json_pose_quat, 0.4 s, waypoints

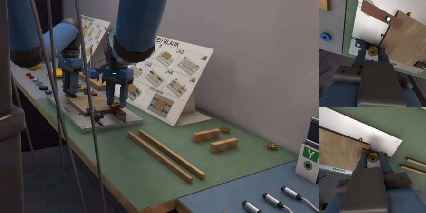R 479 172 65, 0 0 -100, 12 -99 0, 40. L 489 403 63, 0 0 -100, -22 -98 0, 39. Base. Camera -399 -515 429, 82 48 -31, 53 -85 8
{"right": {"position": [0.479, 0.172, 0.065], "rotation": [0.001, -0.998, -0.059, 0.000], "gripper": 0.040}, "left": {"position": [0.489, 0.403, 0.063], "rotation": [0.001, -0.994, 0.109, 0.000], "gripper": 0.039}, "base": [0.000, 0.000, 0.000]}

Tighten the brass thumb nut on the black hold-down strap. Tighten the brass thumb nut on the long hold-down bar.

{"right": {"position": [0.479, 0.171, 0.064], "rotation": [0.001, -0.856, -0.516, 0.001]}, "left": {"position": [0.490, 0.404, 0.063], "rotation": [0.001, -0.931, -0.366, 0.001]}}
